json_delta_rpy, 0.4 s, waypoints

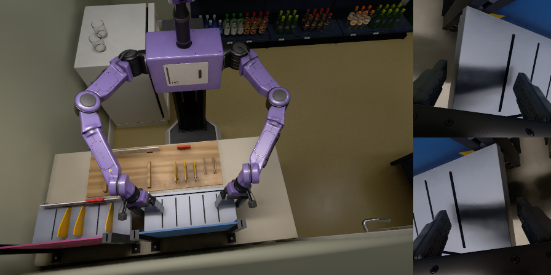R 701 -200 172, 38 39 -84, 1 -91 -42, 94. L 702 130 170, 38 -40 -84, -2 -91 42, 94. Base. Camera 859 11 1205, -42 5 -90, 10 100 1

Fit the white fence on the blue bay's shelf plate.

{"right": {"position": {"x": -42.4, "y": -9.6, "z": 42.4}, "rotation": {"roll": -1.0, "pitch": -3.4, "yaw": 9.2}, "grip": 0.87}, "left": {"position": {"x": -44.2, "y": -0.5, "z": 41.9}, "rotation": {"roll": 1.8, "pitch": -1.7, "yaw": -8.6}, "grip": 0.89}, "base": {"forward": 0.0, "left": 0.0, "turn_left": 0.1}}
